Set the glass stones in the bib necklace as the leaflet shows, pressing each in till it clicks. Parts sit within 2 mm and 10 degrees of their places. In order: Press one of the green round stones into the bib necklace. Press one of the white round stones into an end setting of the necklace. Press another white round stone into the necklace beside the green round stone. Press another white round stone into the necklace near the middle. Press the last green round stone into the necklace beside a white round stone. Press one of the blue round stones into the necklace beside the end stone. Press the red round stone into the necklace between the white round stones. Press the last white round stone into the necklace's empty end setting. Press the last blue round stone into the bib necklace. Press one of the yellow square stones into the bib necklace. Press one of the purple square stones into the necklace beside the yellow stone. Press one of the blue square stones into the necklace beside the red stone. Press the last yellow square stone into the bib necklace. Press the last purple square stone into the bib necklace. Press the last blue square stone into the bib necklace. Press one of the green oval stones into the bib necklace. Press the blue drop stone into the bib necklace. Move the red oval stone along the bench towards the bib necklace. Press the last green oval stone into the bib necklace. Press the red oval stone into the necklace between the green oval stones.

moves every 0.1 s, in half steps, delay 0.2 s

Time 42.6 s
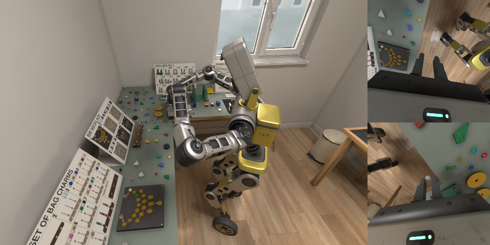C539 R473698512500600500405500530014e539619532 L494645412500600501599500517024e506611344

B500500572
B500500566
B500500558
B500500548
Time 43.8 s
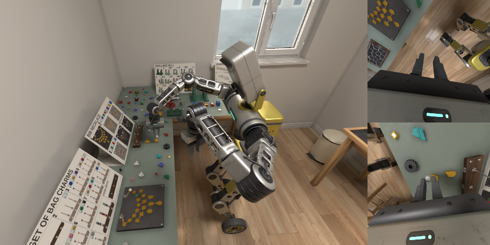C539 R451698459499600499401499489014e502619503 L510644375500600501583500556024e548611317

L500500497 B539502567
R499500498 B543503573
B544503575
B543503573
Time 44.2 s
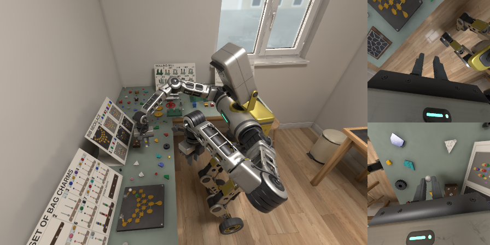C539 R436698433500600500404500473014e479619485 L507644360500600501573500568024e554611310

B539502567
B534502559
B528502548
B520501535
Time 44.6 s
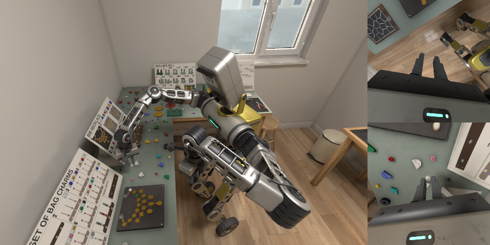C539 R421698397500600500412500453014e453619457 L507645341500600501557500582024e564611302

R501500502 B511500520
R501498504 L500498503
R499498506
L498500501
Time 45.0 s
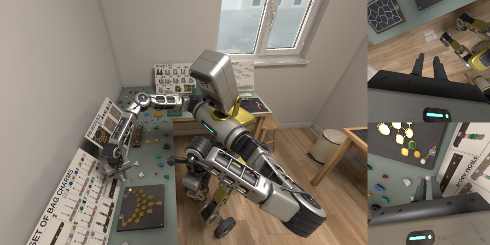C539 R418698377500600500417500444014e442619440 L508645331500600501548499588024e570611298

hold
hold
hold
R515500487
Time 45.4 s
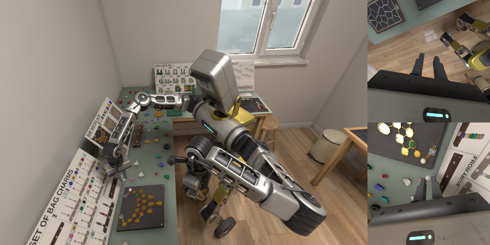C539 R418698378500600499417500444014e442619441 L508645331500600501548500588024e569611298

R531500471
R549500455
R561502444500498500500
R566510438
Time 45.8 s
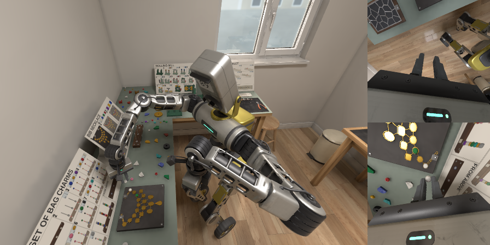C539 R422698374500600500417500444014e443619439 L508645331500600501548500588024e569611298

R563520440
R547540456
R527558473
R512558489
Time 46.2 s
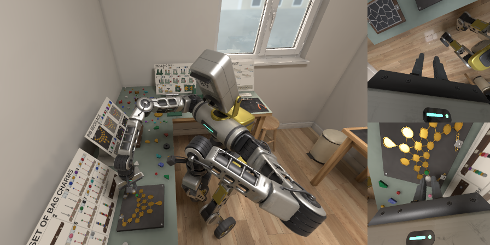C539 R435701361500600500418500443014e447620429 L508645331500600501548500588024e569611298

R505542497
R500522500500500500500
hold
hold
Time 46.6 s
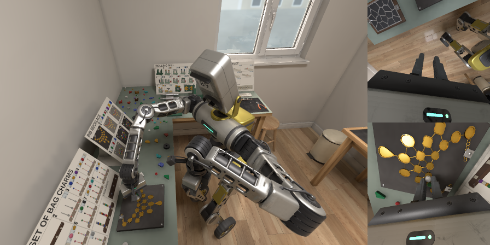C539 R438712359500600500418500443014e448626424 L508645331500600501548500588024e569611298

hold
R500504500
R500510500
R500512500
R500512500
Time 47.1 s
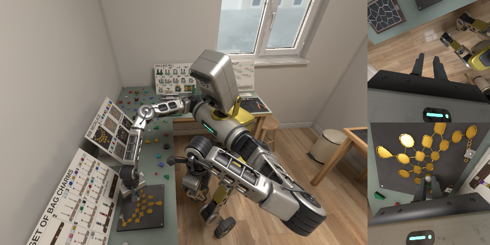C539 R438713359500600500418500443014e448627424 L508645331500600501548500588024e569611298

R500514500
R500516500e503506493
R500522500
R500534500
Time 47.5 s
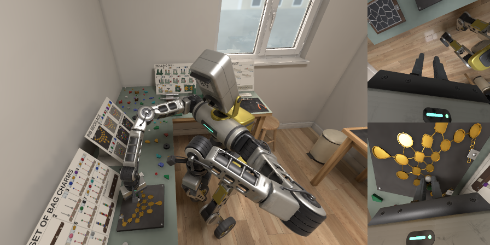C539 R438715359500600500418500443014e449629423 L508644331500600501548500588024e569611298

R500534500
R500528500
R500516500e495518506
R500504500
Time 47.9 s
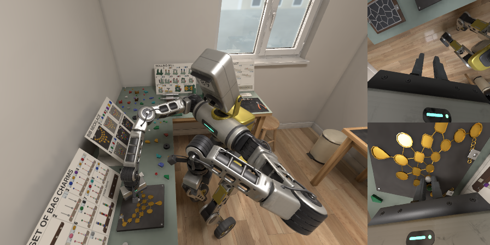C539 R438716359500600500418500443014e449629423 L509644331499600500548500588024e569611298

R500500500
hold
hold
hold
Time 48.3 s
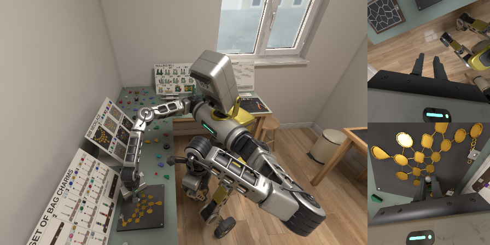C539 R438716359500600500418500443014e448630424 L508645331500600501548500588024e569611298

R500500500500500500510
hold
hold
hold
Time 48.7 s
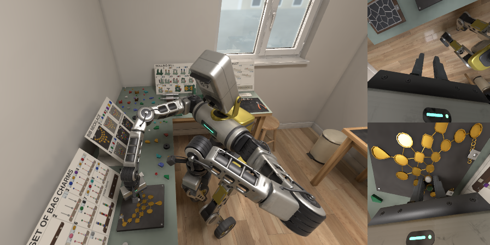C539 R438716359500600500418500443024e448630424 L508644331500600501548500588024e569611298

R500496500
R500476500
R500448500
R498414501
R499392508
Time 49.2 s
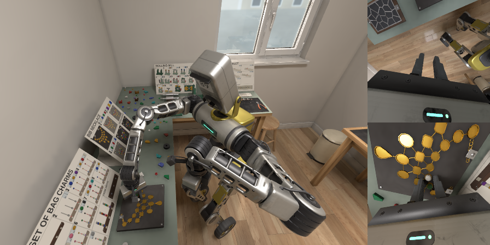C539 R438712359500600500418500443024e448629424 L508645331500600501548500588024e569611298

R496398540
R493420573500502500500
R489452601500504500500
R488480617502506499500e482462609
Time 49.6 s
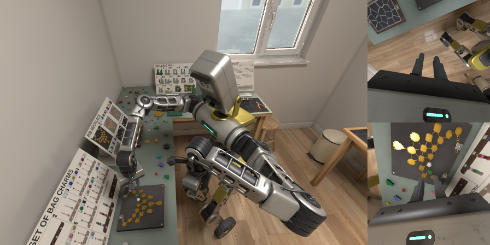C539 R437692365500600500418500443024e447617431 L508645331500600501548499588024e569611298

R484496622502506499500e486476611
R481500622502504499500e493486613
R473502620502504499500e497504616
R464502619502506499500e499524616
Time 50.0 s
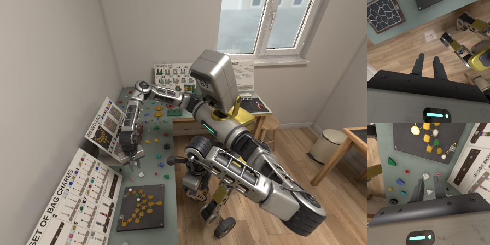C539 R434687389500600499416499446024e443609453 L508644331500600501548500588024e569611298

R452502615502506499500e504536613
R447502612500504500500e511542605
R447500612501504502500
R453500613503506500500
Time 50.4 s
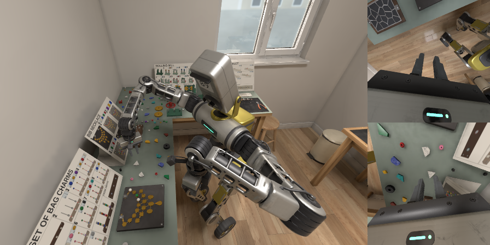C539 R426687413500600499414500450024e443613478 L508644331500600501548500588024e569611298

R459500615502506499500e533540587
R467502619502506499500
R474500622500506500500
R483498620501506502500
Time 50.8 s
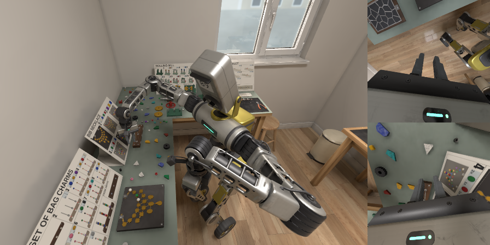C539 R416687437500600500412500453024e448621498 L508645331500600501548500588024e569611298

R491500622
R494500622501504502500
R494500622500506500500
R490500620502506499500
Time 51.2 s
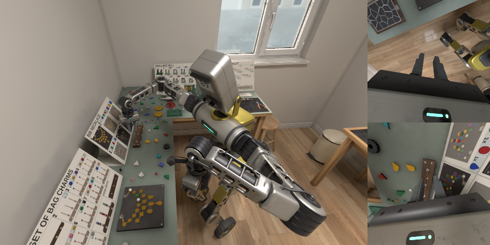C539 R413687463500600500410500456024e460630515 L508645331500600501548500588024e569611298

R483500620502506499500
R477500620
R475500613503504500500
R476500601503504500500
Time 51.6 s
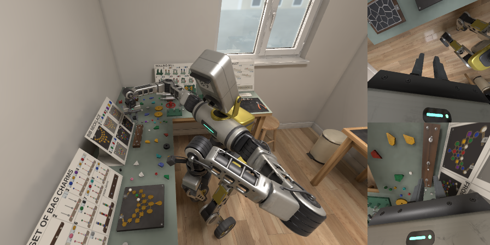C539 R410687489500600499408500460024e471639525 L508645331500600501548500588024e569611298

R480500578500504500500e506508501
R485500555e499510498
R491498529501502502500e500504500
R497500510
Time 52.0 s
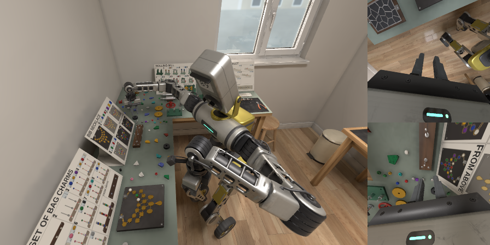C539 R406687509501600499407500462024e475641527 L508644331500600501548500588024e569611298

hold
hold
B500500499
B500500493
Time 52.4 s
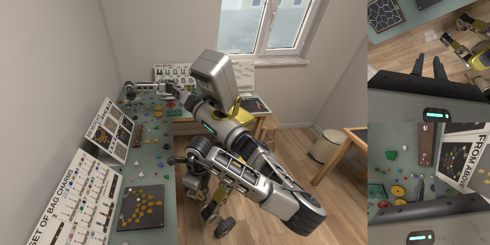C539 R405687511500600500407500463024e475642527 L508645331500600501548500588024e569611298

B500500481
R501500502 B500500468
L498500501 B500500455
R501500502 L498500501 B500500444
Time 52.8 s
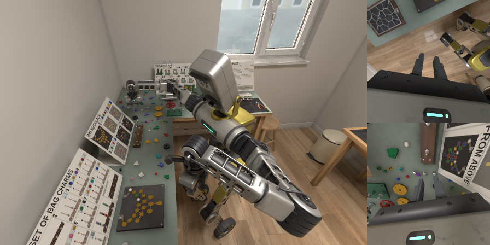C539 R408687516500600500406500466024e477642529 L505645333500600501551500586024e566611298

R501500502 L498500501 B500500435
B500500428
R501500502 B500500424
B500500422
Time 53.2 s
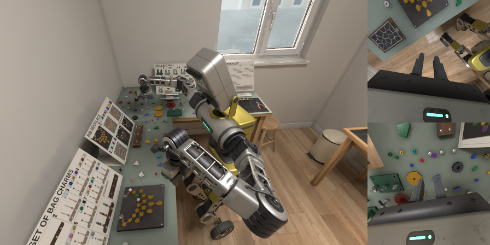C539 R427687540500600500401500483024e495642539 L490645342500600501565500576024e547611297

B500500424
B500500427
R500500500 L500500500 B500500434
B500500442
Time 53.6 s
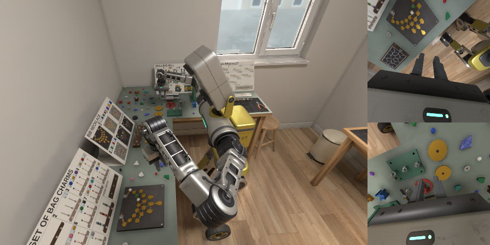C539 R457687565500600500400500505024e523642549 L474645358500600501580500560024e519611302

B500500452
R499500498 B500500464
B500500477
R496500498 L500500497
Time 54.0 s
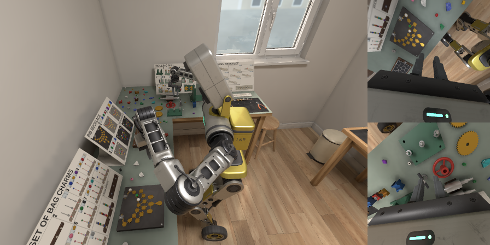C539 R481687579500600500402500522024e546642552 L464645372500600501589500546024e498611309

B507500508
B521500528
R494500499 B535501545
R490502497 L494504499 B545502557
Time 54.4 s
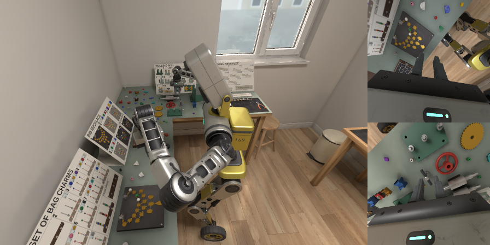C539 R481687579499600500403499523024e549642552 L463644372500600501589500545024e494611311

L500502497 B548503562
R499498498 B546503560
B539502550
B527501535
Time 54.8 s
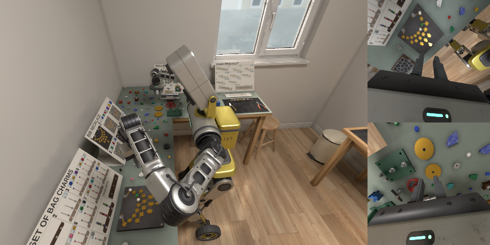C539 R436687564500600500400500506024e512641550 L453645358500600501580500559024e495611303

R504500502 L501498502 B512500516
R508500504 L502498503
hold
hold
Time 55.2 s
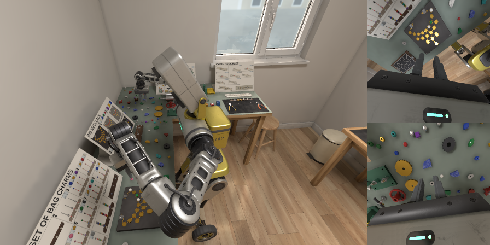C539 R414687554500600500400500497024e485641545 L449645349500600501575499566024e496611298

hold
hold
hold
R497502502500514500500
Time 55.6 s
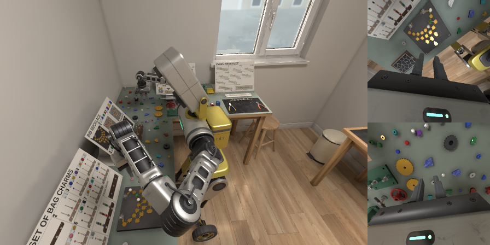C539 R416687555500600500400500498024e487642545 L450645350500600501575500566024e496611298

R493506507500532500500
R490510510500550500500
R488510514500564500500
R485510513500570500500
R486512515500570500500
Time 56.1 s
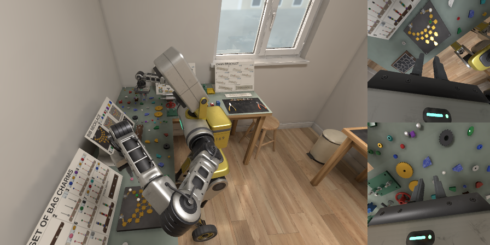C539 R414688556500600500402500518024e485641545 L450645350500600501575500566024e495611298

R486512515500570500500
R486512515500572500500
R483512514500572500500
R485512513500572500500
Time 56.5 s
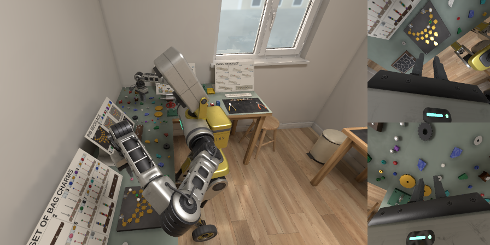C539 R411691559500600500424500564024e482638544 L450645350500600501575500566024e495611298

R486512515500570500500
R488512514500570500500
R487514512500572500500
R487514512500572500500
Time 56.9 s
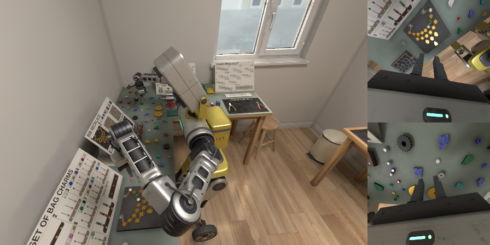C539 R408693562500600500466500594024e478636543 L450645350500600501575500566024e495611298

R487514512500570500500
R488520514500566500500
R483536517501550502500
R481554518503528500500
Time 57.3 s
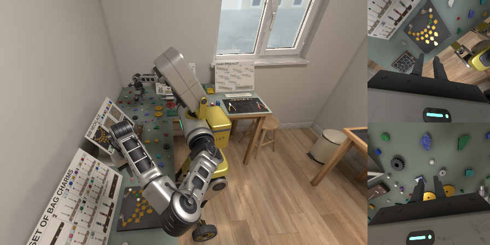C539 R405696565500600499518501598024e473635542 L450645350500600501575500566024e495611298

R488556511500512500500
R496546505
R501526502500500500500
hold
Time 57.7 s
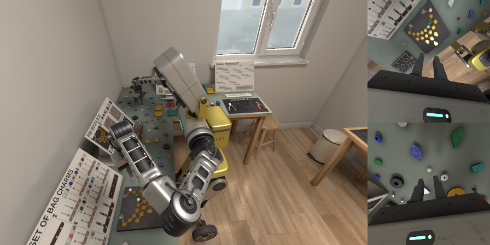C539 R402706568500600500542500591024e466635539 L450645350500600501575500566024e495611298

hold
hold
hold
hold
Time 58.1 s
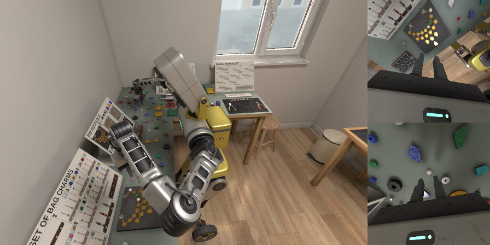C539 R402709568500600500542500591024e465636539 L450645350500600501575500566024e495611298

R498512501
R500524503
R501538502
R502546503
R501540502
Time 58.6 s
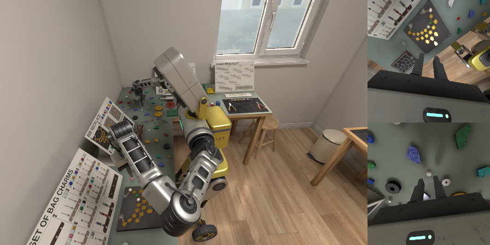C539 R402713568500600500542500591024e464637538 L450645350500600501575500566024e495611298

R500526500
R500512500
hold
hold
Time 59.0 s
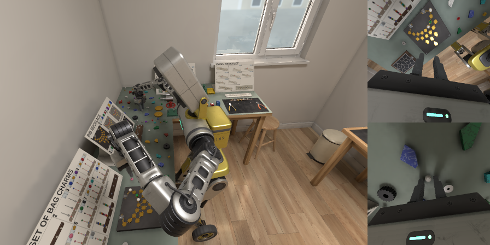C539 R402720568500600500542500591024e462639537 L450645350500600501575500566024e495611298

hold
R500500500500500500476
hold
hold
hold
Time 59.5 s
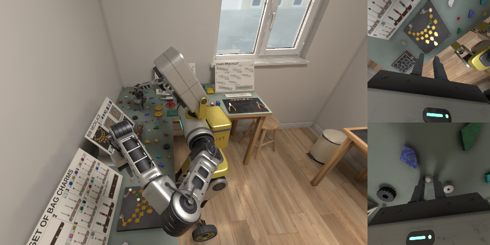C539 R402720569500600500542500591015e462639537 L450645350500600501575500566024e495611298

R499486498
R500460500
R500426500
R502394499
R503382483
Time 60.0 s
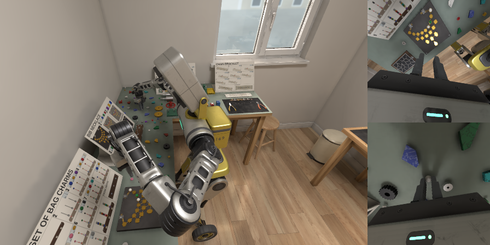C539 R402717568500600500542500591014e463638537 L450645350500600501575500566024e495611298

R503388456
R504416423
R505454393500504500500
R507484375
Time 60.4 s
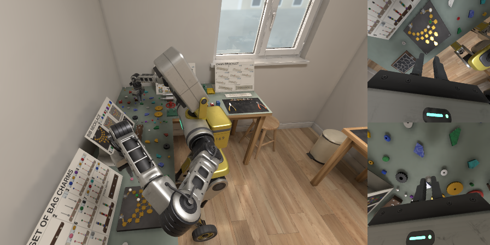C539 R403694564499600500542500591014e471634541 L450645350500600501575500566024e495611298

R506496368499504498500
R508502367499504498500
R507504365499506498500
R508502364
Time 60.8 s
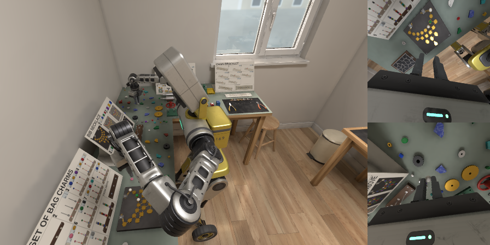C539 R404687540499600501544500590014e476635543 L450645350500600501575500566024e495611298

R508502364499504498500
R507502365497504500500e456480480
R506502368497504500500e444476473
R506502368499504498500e436470465
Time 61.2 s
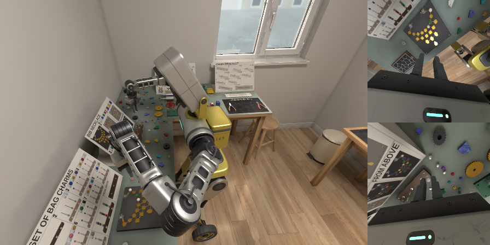C539 R405687512499600501547499588014e471634541 L450645350500600501575500566024e495611298

R508504367499506498500
R506500368
R507500369498504501500
R507500369498504501500
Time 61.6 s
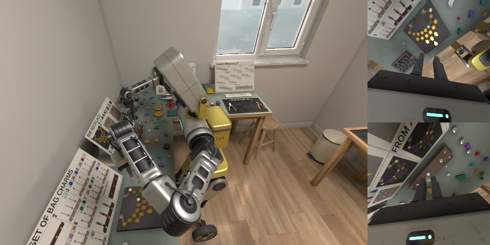C539 R407688484500600501550499586014e458628534 L450645350500600501575500566024e495611298

R507500369499506498500e425474416
R505502369499506498500
R505502369
R506514378498504501500
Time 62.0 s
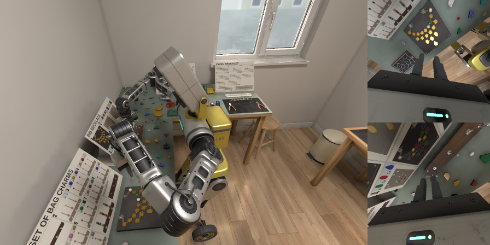C539 R409688456500600501553500585014e442623519 L450645350500600501575500566024e495611298

R507528392
R504544423
R500550463
R499540491
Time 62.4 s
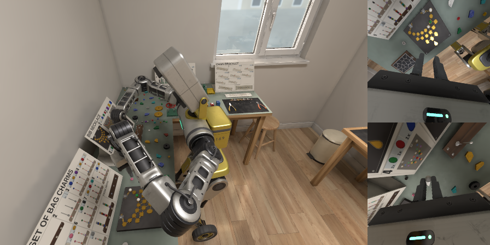C539 R410691431500600501556500583014e430622498 L450645350500600501575500566024e495611298

R500520503
hold
hold
hold
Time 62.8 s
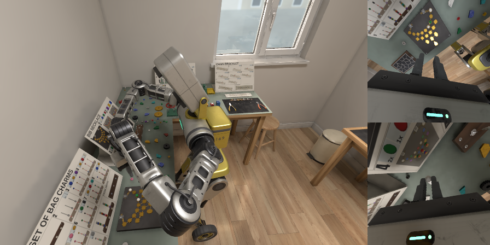C539 R410699426500600500556500583014e428626493 L450645350500600501575500566024e495611298

B499500503
B497500511
B494500524
R500498497 L502500499 B491500537
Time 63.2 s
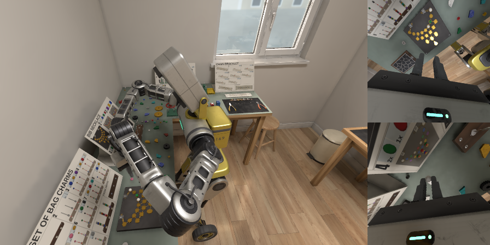C539 R410699425500600500555500584014e428626493 L450645350500600501575500566024e496611298

B489500548
L502500499 B487499558
R502500499 L502500499 B485499567
R502500499 B483499573
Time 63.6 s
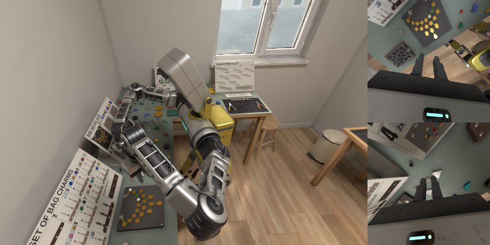C539 R414698413500600500545500589014e424626484 L463645342500600501567500575024e511611297

B482499576
B482498578
B482498578
B483499575
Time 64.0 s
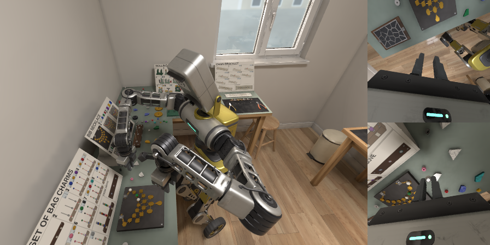C539 R425698392500600500525500597014e420626464 L488645333500600501549500587024e544611299

B484499570
B486499563
B488499554
B490500543
